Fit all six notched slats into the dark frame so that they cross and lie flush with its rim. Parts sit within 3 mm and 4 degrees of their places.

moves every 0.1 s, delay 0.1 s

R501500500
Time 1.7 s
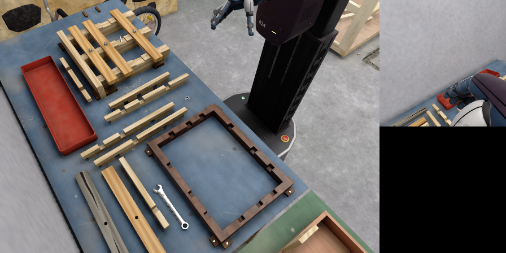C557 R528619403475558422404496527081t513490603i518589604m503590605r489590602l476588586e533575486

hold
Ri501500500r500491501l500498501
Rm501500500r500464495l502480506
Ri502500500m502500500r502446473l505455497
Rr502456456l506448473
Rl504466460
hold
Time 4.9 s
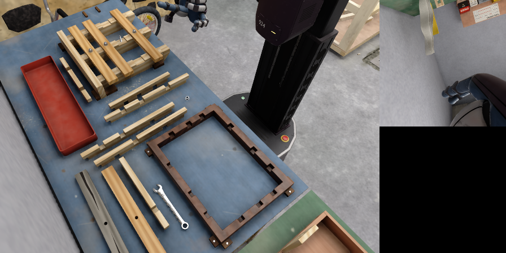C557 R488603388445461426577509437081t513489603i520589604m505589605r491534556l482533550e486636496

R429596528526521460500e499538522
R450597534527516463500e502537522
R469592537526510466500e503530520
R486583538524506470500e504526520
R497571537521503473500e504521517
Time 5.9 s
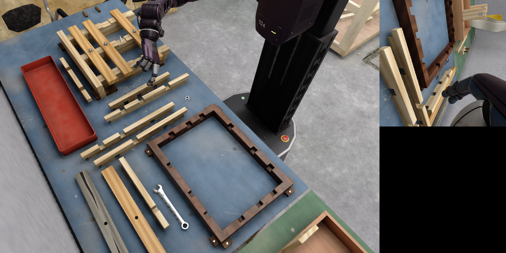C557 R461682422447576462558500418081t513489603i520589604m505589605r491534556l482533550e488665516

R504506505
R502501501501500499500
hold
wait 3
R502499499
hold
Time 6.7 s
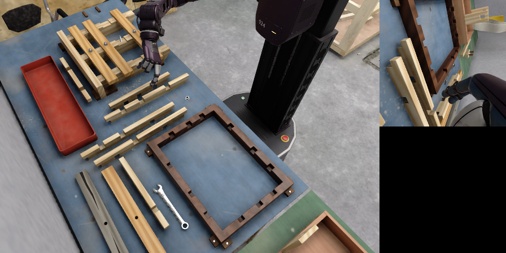C557 R462684424451580465558500419081t513489603i520589604m505589605r491534556l482533550e488665517

hold
hold
R501498500
R501494500e500496500
R501488500e500489500
R502482499e500483500
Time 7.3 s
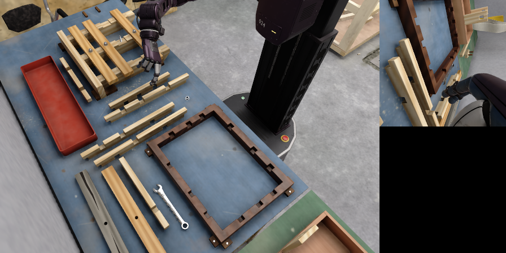C557 R462683424451580465558500419081t513489603i520589604m505589605r491534556l482533550e488665517

R502477499e500479500
R502473500e500477500
R501473500e500476500
R501475500e500476500
R501477499e500477500
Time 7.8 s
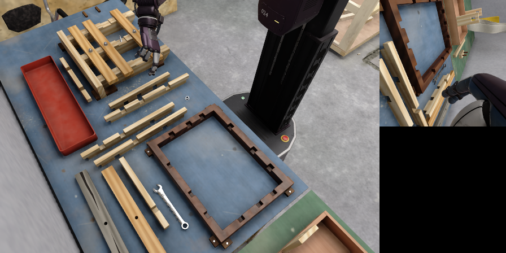C557 R462670424451580465558500419081t513489603i520589604m505589605r491534556l482533550e488654517

R501478499e500478501
R501478500e500479501
R501479500e500480501
R502481500e500481501
R502482500e500482501
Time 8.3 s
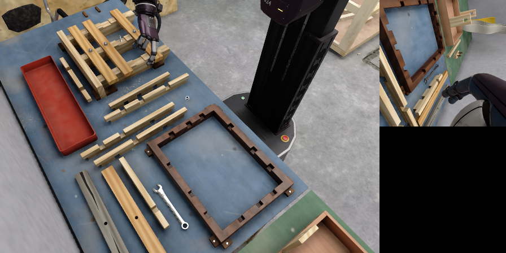C557 R462659424451580465558500419081t513489603i520589604m505589605r491534556l482533550e488642517

R501480500e500481500
R501479499e500480500
R502479499e500480500
R502481500e501481501
R502479500e501480501
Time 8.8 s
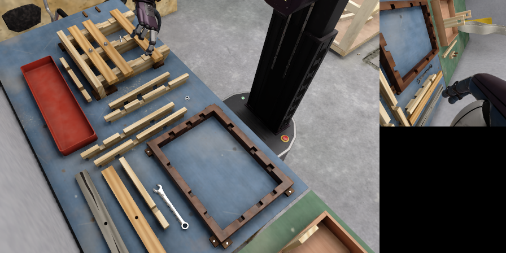C557 R462648424451580465558500419081t513489603i520589604m505589605r491534556l482533550e488632517

R501478500e500478501
R501480499e500479501
R501486499e501483501
R502491500e501490501
R502496500
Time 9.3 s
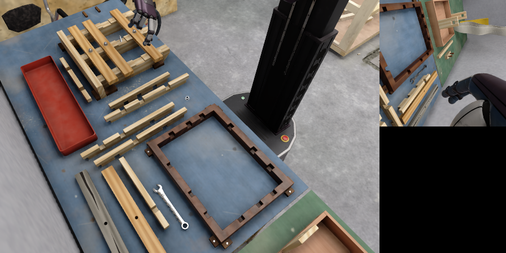C557 R462639424451580465558500419081t513489603i520589604m505589605r491534556l482533550e488621517

hold
hold
hold
R501503500t500504501i500495501m500495500
R501510500t500512501i500485501m500488500
R501519500t500511501m500488500
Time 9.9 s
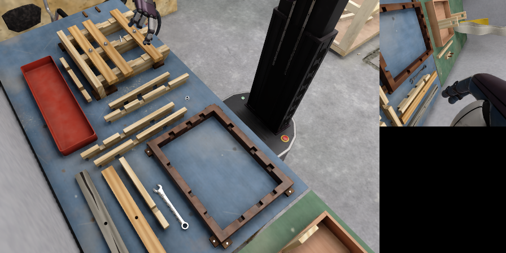C557 R462640424451580465558500419081t513490603i520588605m505589605r491534556l482533550e488621517

R502527499t500513500i500489500m500488500
R502535499t500511500i500489500m500488500
R502539500t500512500i500488500m500488500
R502541500t500512500i500490500m500488500
R501541500t500511499i500497499m500496499r500500499
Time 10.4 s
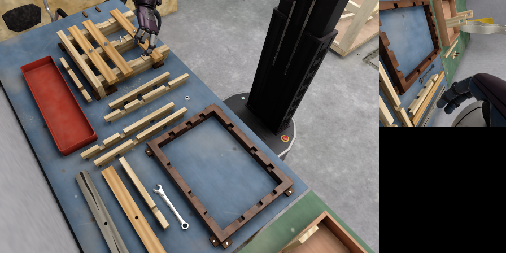C557 R462655424452580465558500419046t513509605i520567606m505569605r491534556l482533550e491628518

R501541499t500502500i500498500m500496500r500500499
R501541499t500502500i500497500m500498500
R502541500t501513497i499490499m500491498r500500498l500500499
R502541500t500501500i500499500m500499500r500500501l500499500
R502540500i500502500r500500501
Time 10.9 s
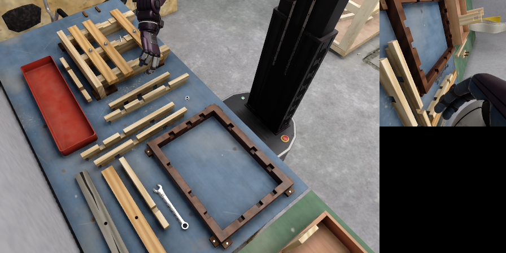C557 R462678424452580465558500419028t513519604i520559605m505560605r492534555l482533550e496637517

R501540500l500500501
R501537500
R501531500
R501523500
R502514499
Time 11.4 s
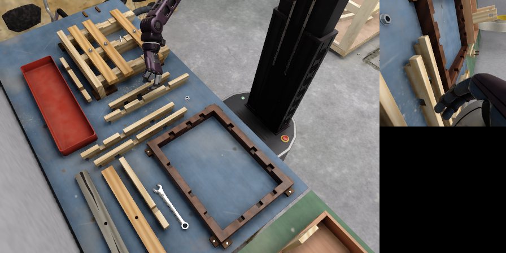C557 R462698424452580465558500419030t513518604i520561605m505561605r492534556l482533550e501646512

hold
R501501500
hold
R501499500
hold
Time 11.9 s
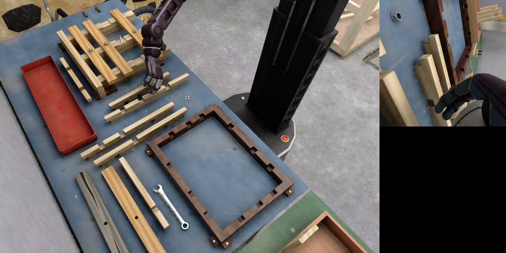C557 R463702424451580465558500419030t513518604i520561605m505561605r492534556l482533550e502647511

R501504500
R500509500
R500516500
R500519500
R501519500
R501515500
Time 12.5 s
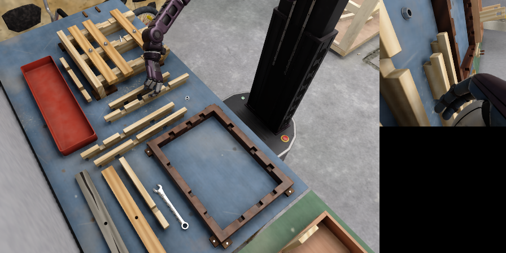C557 R462708424451580465558500419030t513518604i520561605m505561605r492534556l482533550e504649508

R501510500500500501500
R501506500
R501503500
hold
hold
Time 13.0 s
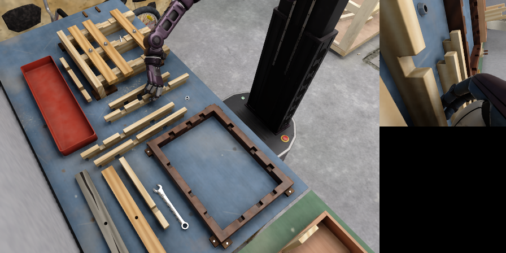C557 R462713424451580465558500419030t513518604i520561605m505561605r492534556l482533550e506652505

hold
Rt500505500i500496500m500495500
hold
Rt500505500i500496500m500495500
Rt500504500i500495500m500495500
Rt500504500m500495500
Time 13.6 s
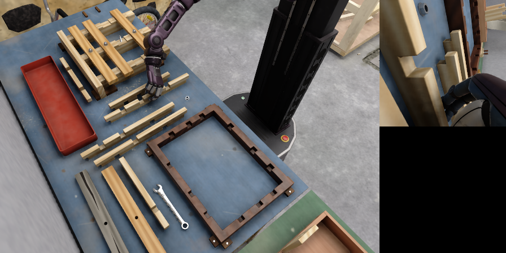C557 R462713424451580465558500419021t513523604i520557605m505556605r492534556l482533550e506652505

Rt500504500i500495500m500495500
Rt500504500i500495500m500499500
Rt500501500i500499500m500499500
Rt500507498i500498499m500497498r500500499l500500499
Rt501511496i499496498m500494497r500500497l501500498
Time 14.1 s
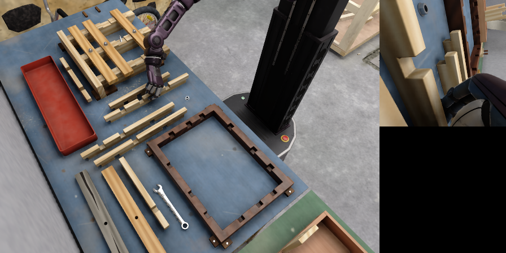C557 R462713424451580465558500419016t513525605i520553606m505553606r492534556l482533550e506652505

Rt501514496i499494498m500493497
Rl501500498
Ri499493498m499492497r500500498l501500498
R501498499r500500498
R501495499r500500498l500500498
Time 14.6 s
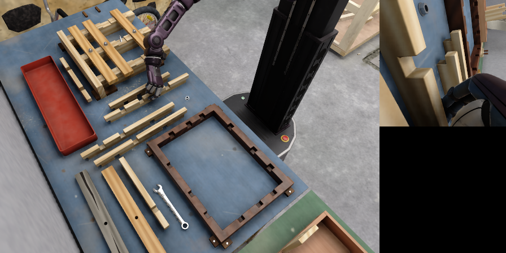C557 R462713424451580465558500419013t513526604i520552605m505552605r492534552l483533547e506652505

R501491500e495494505
R501486500t501513496m500494498r500500498l500500498e492492509
R501478500e491490511
R502471500
R502465500m500493497r500501498l500501499
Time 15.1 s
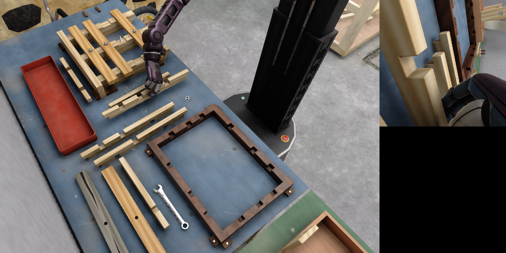C557 R462706424451580465558500419014t513526605i520552605m505552605r492533550l482533545e503649509

R503463499500499500500
R504464499500497500500
R510469498500493500500
R518476497500487500500r500501499l500501499
R528484496500480500500
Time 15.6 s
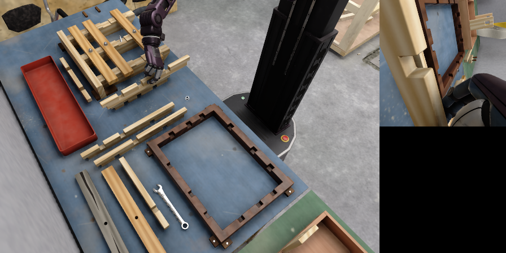C557 R464690424452580463562500422013t513526605i520552605m506552605r492534548l482534544e499642515

R536492495500474500500
R541497494500470500500
R543499493500468499500
R541499492500469499500r499501499
R536499493500473500500
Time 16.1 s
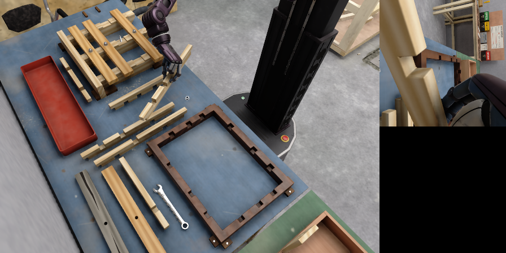C557 R483685421474580445591500458013t513526605i520552605m506552605r492535547l482535543e498641512

R528500495500479500500
R519500496500486500500
R511500498500492500500
R506499499
hold
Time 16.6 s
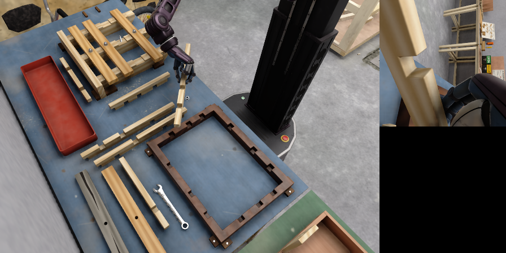C557 R496686419494580440600500490013t513526605i520552605m506552605r491536547l482535543e498642506

hold
hold
B501499503
B503497511
B507495523
B512492535
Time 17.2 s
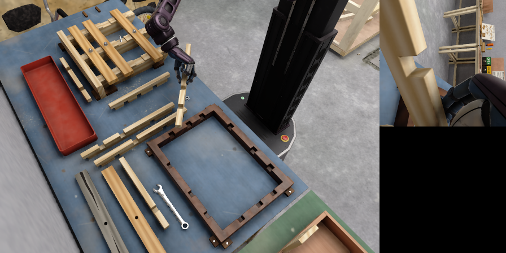C557 R496685417495580440600500492013t513526605i520552605m506552605r491536547l482535543e498642504

B516490547
B519488556
B521486565
R501500499 B523484571
B525483577
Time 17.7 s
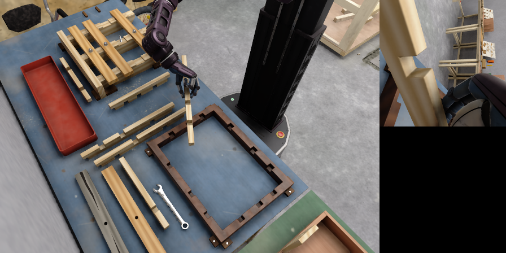C557 R500685399506580440600500509013t513526605i520552605m506552605r491536547l482535543e486642485

B526483579
B527483580
B526484578
B525484575
B523485569
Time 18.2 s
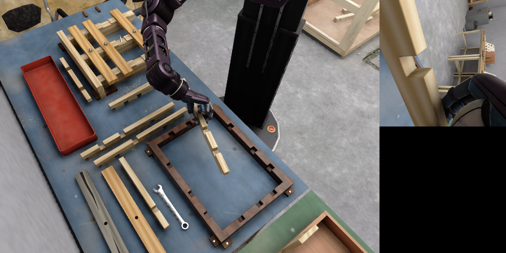C557 R512686373523580444593500538013t513526605i520552605m506552605r491536547l482535543e474642451

B521486562
B517489552
B513491542
B510493531
B506496519
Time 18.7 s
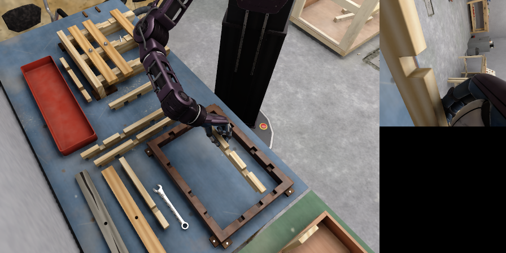C557 R526686355534580450583500556013t513526605i520552605m506552605r491536547l482535543e472642424

hold
hold
hold
hold
hold
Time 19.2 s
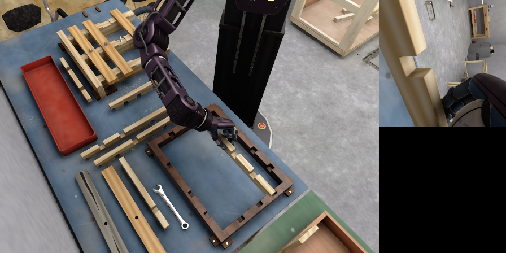C557 R529685354536580451581500559013t513526605i520552605m506552605r491536547l482535543e472642420

hold
hold
R501503501
R500509501
R498518502499500501500
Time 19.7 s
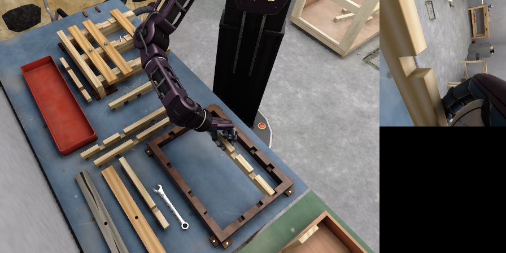C557 R529686353536580451581500559013t513526605i520552605m506552605r491536547l482535543e473642420

R497525502
R497528502499500502500
R497527502
R498521502
R499513501499501501500
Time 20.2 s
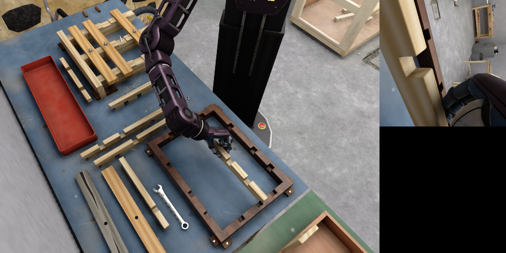C557 R527699354534580450580502559013t513526605i520552605m506552605r491536547l482535543e476646421

R500506501
hold
hold
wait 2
R502499501500499500500
R502501501
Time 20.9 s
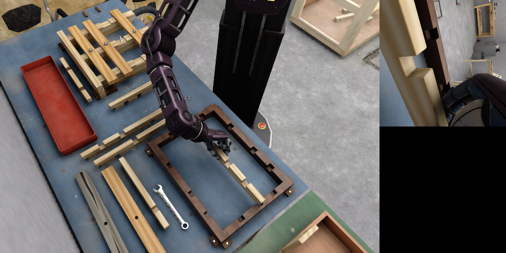C557 R526702354533579449581503559013t513526605i520552605m506552605r491536547l482535543e477648422

R502503501
R501504501500500501500
R501505501
R501505501
R501505501
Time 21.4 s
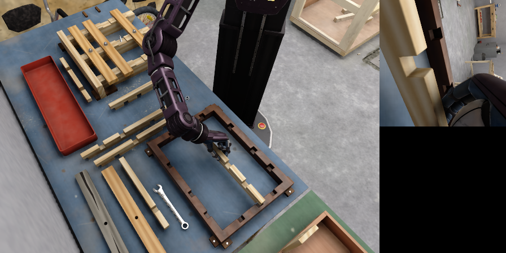C557 R526705354534580450580504559013t513526605i520552605m506552605r491536547l482535543e479648421

R501505501
R502505501
R502505501
R501505501
R501505501
